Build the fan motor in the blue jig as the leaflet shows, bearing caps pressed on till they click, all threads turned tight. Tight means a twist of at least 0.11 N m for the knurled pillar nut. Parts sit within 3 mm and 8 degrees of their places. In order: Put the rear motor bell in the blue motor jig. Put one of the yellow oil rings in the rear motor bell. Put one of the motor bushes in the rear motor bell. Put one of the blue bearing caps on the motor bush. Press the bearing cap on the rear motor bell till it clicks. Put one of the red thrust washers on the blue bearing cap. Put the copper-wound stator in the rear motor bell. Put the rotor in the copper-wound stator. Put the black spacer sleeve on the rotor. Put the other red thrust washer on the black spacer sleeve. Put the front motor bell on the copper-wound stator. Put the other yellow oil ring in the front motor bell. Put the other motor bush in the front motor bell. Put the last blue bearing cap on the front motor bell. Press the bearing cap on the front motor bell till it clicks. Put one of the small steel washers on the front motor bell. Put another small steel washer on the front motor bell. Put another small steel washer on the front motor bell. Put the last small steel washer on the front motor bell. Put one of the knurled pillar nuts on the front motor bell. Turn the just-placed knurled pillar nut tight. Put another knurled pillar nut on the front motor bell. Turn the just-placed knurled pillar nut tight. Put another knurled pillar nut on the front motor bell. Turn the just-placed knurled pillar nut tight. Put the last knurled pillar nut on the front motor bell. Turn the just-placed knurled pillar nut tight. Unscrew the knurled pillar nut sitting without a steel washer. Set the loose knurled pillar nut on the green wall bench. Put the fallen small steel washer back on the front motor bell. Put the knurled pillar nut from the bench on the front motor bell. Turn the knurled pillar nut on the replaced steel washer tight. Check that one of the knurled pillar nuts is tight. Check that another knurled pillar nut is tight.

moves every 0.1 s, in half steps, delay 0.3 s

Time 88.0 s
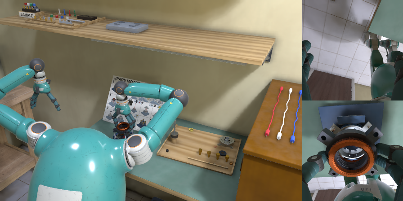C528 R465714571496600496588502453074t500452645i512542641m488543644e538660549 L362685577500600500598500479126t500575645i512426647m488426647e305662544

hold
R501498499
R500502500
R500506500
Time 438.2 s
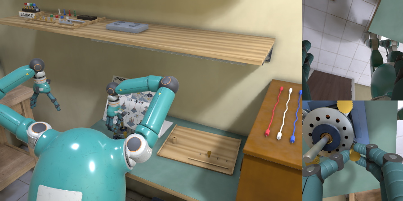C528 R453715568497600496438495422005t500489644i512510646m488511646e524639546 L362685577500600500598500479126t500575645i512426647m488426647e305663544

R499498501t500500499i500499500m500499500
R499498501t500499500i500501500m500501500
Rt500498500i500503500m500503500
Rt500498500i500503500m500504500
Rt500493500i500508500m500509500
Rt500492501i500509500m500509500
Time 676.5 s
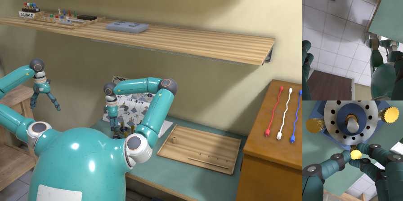C528 R452714568501600496524496403000t500491643i512514645m488500643e523645551 L362685578500600500598500479126t500575645i512426647m488426647e305662544

R500498497500476500500
R502498496500480500500
R502498496500492500500i500470483m500495498
hold
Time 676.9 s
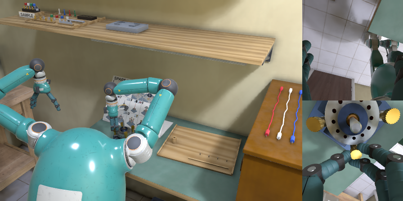C528 R452714568501600496534495406000t500491643i512515646m488500643e523645551 L362685578500600500598500479126t500575645i512426647m488426647e305662544

hold
R500498500t500524486i500473486m500498500
Rt500519489i500477488m500502501
Rt500516492i500479490m500504502
R501498501500502500500t500514493i500481491m500506503
Rt500512495i500482492
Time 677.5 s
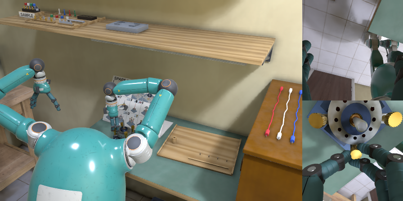C528 R452714568502600496535495407000t500491643i512515646m488501644e523646552 L362685577500600500598500479126t500575645i512426647m488426647e305662544

Rt500509496i500484493m500506502
R500500500m500506502
Rt500507496i500486494
Rt500505498i500489496m500507503
Rt500504498
R500500500500502500500
R499500501i500489496
R499500501499502501500
hold
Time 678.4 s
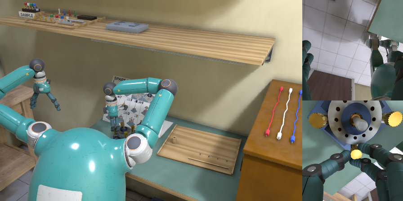C528 R452714568502600496534495406002t500490644i512516646m488501644e522646552 L362685577500600500598500479126t500575645i512426647m488426647e305662544

hold
R499500501
R499500501500502500500
R497500503
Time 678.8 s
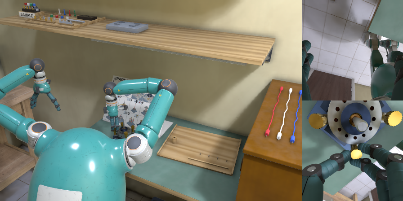C528 R452714568501600495534495406002t500490644i512516646m488502645e522646552 L362685577500600500598500479126t500575645i512426647m488426647e305662544

Rt500505498i500488496
Rt500506497i500487495m500505502
Rt500507497i500486495m500504502
hold
Ri500485494
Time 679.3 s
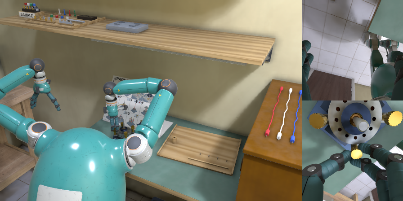C528 R452714568501600495533495406002t500491644i512517646m488502644e522646552 L362685577500600500598500479126t500575645i512426647m488426647e305662544

R499500501t500505498i500489496m500503501
Rt500502499i500496499m500501500
Rt500499500i500501500
Rt500498500i500502500m500503500
Rt500496500i500502500m500504501
Rt500495500i500503500m500505501
Rt500491501i500507500m500519502
Rt500491501i500508499m500523501
Rt500493501i500505499m500523501
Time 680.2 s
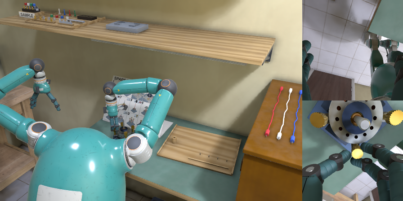C528 R452714569501600495533495406009t500487644i512521647m488504644e522646552 L362685577500600500598500479126t500575645i512426647m488426647e305662544

Rt500496501i500499500m500510501
R500496500i500495500m500500501
R500474500i500495500m500495500
R501450501500494500500i500497500m500497500
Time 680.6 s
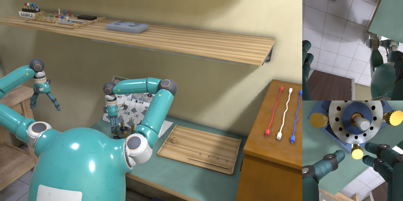C528 R452714569501600495533495406033t500478645i512527646m488527646e522646552 L362685577500600500598500479126t500575645i512426647m488426647e305662544

R505434506500468500500t500502500i500499500
R509430510500440500500t500506498i500497499m500497499e499486490
R512442516500418500500t500502500i500499500m500499500
R514460519500406500500t500498500m500498500
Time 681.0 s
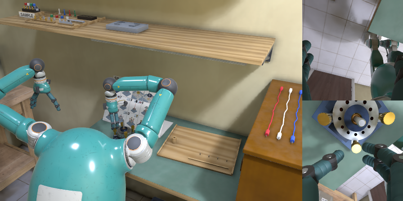C528 R453703570502600495548495412028t500478645i512523646m488524646e522643550 L362685577500600500598500479126t500575645i512426647m488426647e305662544

R516478521499402499500
R514488519500402497500
R514498519501402499500e506522510
R514504519500400500500e511524509
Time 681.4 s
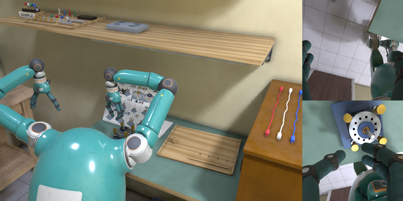C528 R456695574504600498593495463027t500478645i512522646m488522646e523645551 L362685577500600500598500479126t500575645i512426647m488426647e305662544

R514512519500402500500e512530511
R514520519500402500500e513536512
R516534521499404499500e518540511
R514544519499412499500
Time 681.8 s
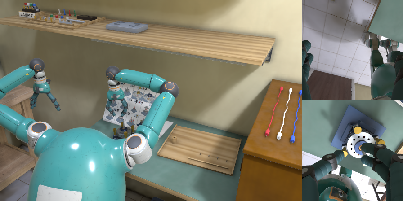C528 R459697578504600502594496535027t500478645i512522646m488521646e525651554 L362685577500600500598500479126t500575645i512426647m488426647e305662544

R509548513500438500500
R504544507500466500500
R501526501500486500500
hold
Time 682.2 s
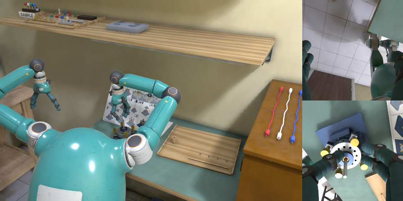C528 R461706582503600504562495578027t500478645i512522646m488521646e529660556 L362685577500600500598500479126t500575645i512426647m488426647e305662544

hold
hold
hold
R498512504
R498524507
